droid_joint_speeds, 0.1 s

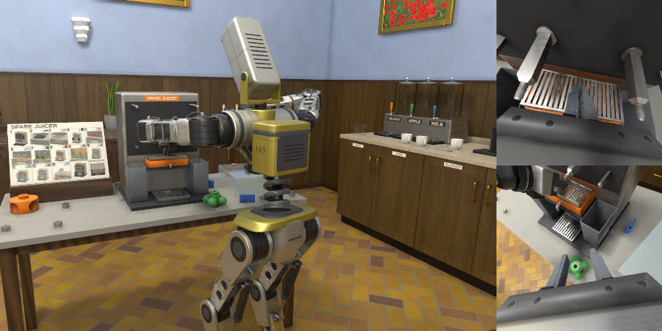R joints 118 56 -117 122 77 -45 39, 480 -143 286, 54 36 -76, 56 -83 0, 40. L joints 85 12 -89 63 49 -53 51, 691 24 232, 73 -14 -67, -22 -98 -3, 5. Torso joints 402. Base. Camera -953 861 565, 76 -62 -21, -63 -78 2

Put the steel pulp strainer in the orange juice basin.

[0.00, 0.00, 0.00, 0.00, 0.00, 0.00, 0.00, 0.64, -0.01, -0.09, 0.01, -0.14, 0.02, 0.02, -0.04, 1.00, 0.000, 0.000, 0.000, 0.00]
